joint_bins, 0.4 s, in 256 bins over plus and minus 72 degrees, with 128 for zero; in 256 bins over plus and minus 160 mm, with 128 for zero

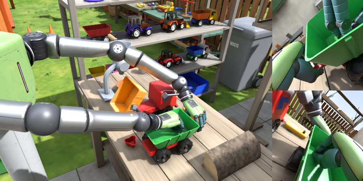R joints 84 -18 -127 38 37 -1 79, 677 276 88, 29 36 -89, 56 69 46, 0, tips 14 49 121, 21 52 126, 5 49 124, -12 51 122, -28 53 109. L joints 85 30 -140 31 -160 -41 -92, 758 345 49, 22 -16 -96, -74 62 -27, 11, tips 15 -34 124, 21 -59 126, 5 -60 126, -12 -52 121, -28 -54 109. Camera 778 -416 731, -31 77 -55, 93 38 0

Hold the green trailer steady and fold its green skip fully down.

129 128 128 129 129 128 128 0 127 126 129 128 130 129 128 129 129 128 128 128 128 128 128 128 128 128 128 128 128 128 0 128 128 128 128 128 128 128 128 128 128 128 128 128 128 128
